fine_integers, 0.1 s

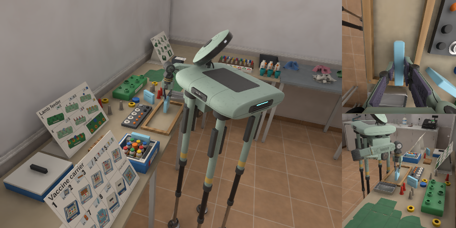R 507 27 99, 0 0 -100, 70 71 0, 23. Base. Camera -791 899 949, 69 -49 -53, -54 -84 7
50738,2689,9917,-11867,-29078,10,2275,0,0,0

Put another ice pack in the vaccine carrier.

50663,2900,14417,-11858,-29086,-15,1292,1,3,1
